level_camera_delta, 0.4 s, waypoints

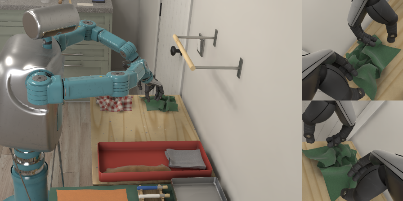R 79 961 1868, 0 100 0, 80 0 60, 30, tips 15 25 124, 21 69 125, 4 69 126. L 42 959 1980, 0 100 0, -100 0 6, 30, tips 15 -24 124, 21 -69 126, 4 -69 125. Base. Camera 1019, 3 46 89, 100 -8 0

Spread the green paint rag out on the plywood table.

R502543503499501499501t500500500i500500500m500500500 L506544500500499500501t500500500i500500500m500500500 B500500500
